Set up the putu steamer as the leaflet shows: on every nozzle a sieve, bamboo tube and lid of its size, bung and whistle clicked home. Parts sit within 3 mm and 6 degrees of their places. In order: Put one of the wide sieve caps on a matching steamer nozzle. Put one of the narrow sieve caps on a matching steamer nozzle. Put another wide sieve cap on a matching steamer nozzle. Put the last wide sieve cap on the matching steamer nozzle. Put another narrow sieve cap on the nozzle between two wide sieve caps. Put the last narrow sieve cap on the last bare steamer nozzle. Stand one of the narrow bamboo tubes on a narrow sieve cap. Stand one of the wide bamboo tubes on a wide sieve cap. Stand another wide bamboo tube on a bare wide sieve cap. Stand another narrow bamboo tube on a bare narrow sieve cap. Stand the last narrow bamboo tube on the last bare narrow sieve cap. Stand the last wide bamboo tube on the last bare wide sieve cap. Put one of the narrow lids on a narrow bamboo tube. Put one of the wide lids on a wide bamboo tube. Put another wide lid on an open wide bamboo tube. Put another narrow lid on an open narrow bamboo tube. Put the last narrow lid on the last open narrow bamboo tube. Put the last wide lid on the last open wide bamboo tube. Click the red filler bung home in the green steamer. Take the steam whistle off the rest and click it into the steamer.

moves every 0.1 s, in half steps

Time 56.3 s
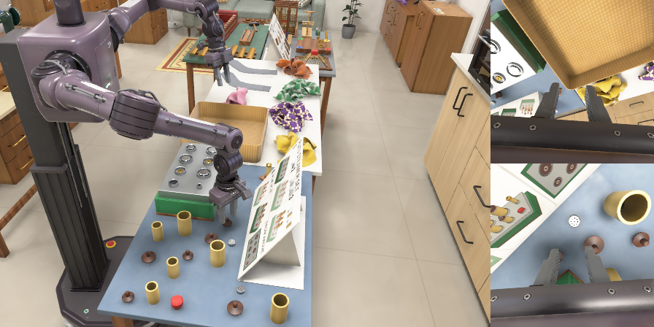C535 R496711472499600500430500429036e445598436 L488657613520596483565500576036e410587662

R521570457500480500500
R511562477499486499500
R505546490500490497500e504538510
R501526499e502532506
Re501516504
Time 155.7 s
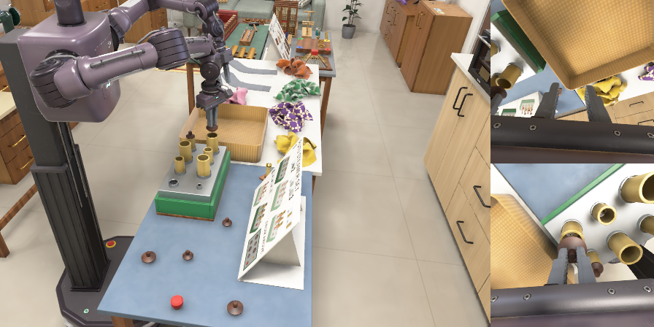C535 R478675562500600500437500422013e456581494 L488657614520596483565500576036e410587662

R497528497
R497530497
R499522499
R497514497
R496510498
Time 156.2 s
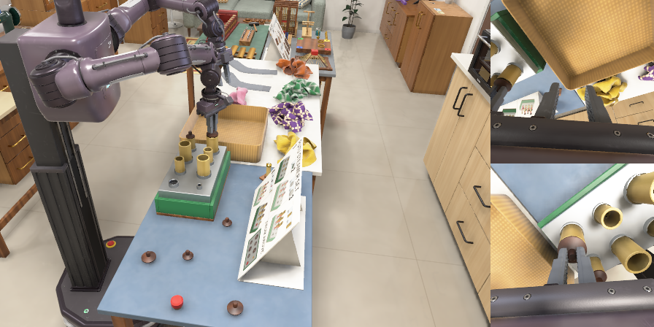C535 R478682562500600500438500422013e456585495 L488657614520596483565500576036e410587662

R496508498
R497504497
hold
R499500499
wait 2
R497500497500500500512
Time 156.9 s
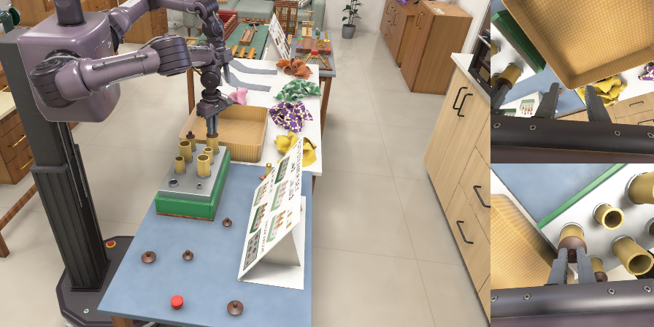C535 R478683562500600500437500422013e457586495 L488657614520596483565500576036e410587662

hold
hold
hold
R497494497
R497476497
